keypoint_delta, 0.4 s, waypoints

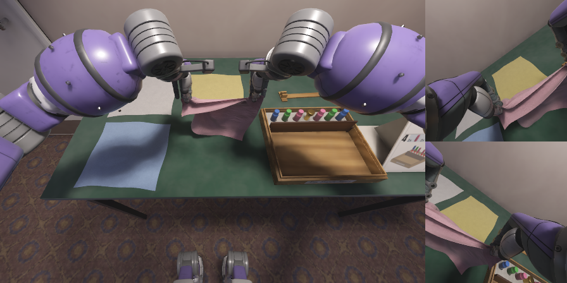R 119 330 363, 0 100 0, -2 0 100, 0, tips 14 38 125, 21 50 125, 4 50 125, -13 47 122. L -74 329 360, 0 100 0, 2 0 -100, 0, tips 15 -37 125, 22 -49 125, 4 -50 125, -13 -47 122. Base. Head 0 58. Camera 1296, 0 85 53, 100 0 0

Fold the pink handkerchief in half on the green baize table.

R499447500t505530486i498482492m501493496r500500500 L500448500500500500501500500t504469486i497517492m500507497r500499500 E503499
